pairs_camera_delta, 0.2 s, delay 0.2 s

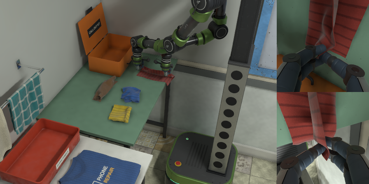R 199 -132 2393, 17 38 91, 30 -90 32, 0, tips 0 -3 145, 12 5 147, -12 3 148. L 15 -175 2444, 18 38 91, -30 90 -32, 0, tips 0 2 144, 12 -3 147, -12 -2 146. Base. Camera 1401, 1 -80 -60

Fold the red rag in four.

R: position x=-5 y=+23 z=+2 rotation rx=+0.9 ry=+0.2 rz=-0.1 thumb thumb_x=+0 thumb_y=+21 thumb_z=-12 index index_x=+0 index_y=-17 index_z=-9 middle middle_x=+0 middle_y=-19 middle_z=-10 | L: position x=-5 y=+23 z=+2 rotation rx=+1.1 ry=+0.3 rz=-0.4 thumb thumb_x=+0 thumb_y=-19 thumb_z=-12 index index_x=+0 index_y=+17 index_z=-9 middle middle_x=+0 middle_y=+16 middle_z=-9 | base forward=+0 left=+0 turn_left=+0.0
